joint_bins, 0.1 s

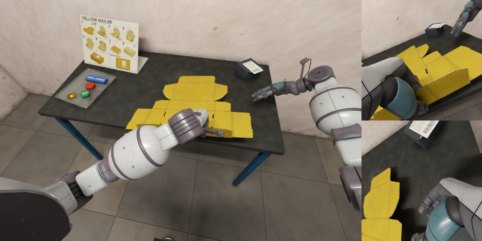R joints 54 32 -27 58 84 -84 40, 770 -250 914, -41 84 -35, 69 4 -72, 47, tips 21 24 153, 30 92 155, 6 91 154. L joints 28 26 -45 128 5 -88 60, 512 -8 907, 3 -20 -98, -100 -4 -2, 0, tips 21 -49 153, 30 -66 154, 6 -67 154. Torso joints 549. Base. Head 11 54. Camera 125 14 1519, 57 12 -81, 20 -98 0

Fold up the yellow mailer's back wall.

127 128 128 128 128 128 132 101 128 128 128 128 128 128 128 128 128 128 128 130 129 131 126 128 0 128 128 128 128 128 128 128 128 128 128 128 128 128 128 128
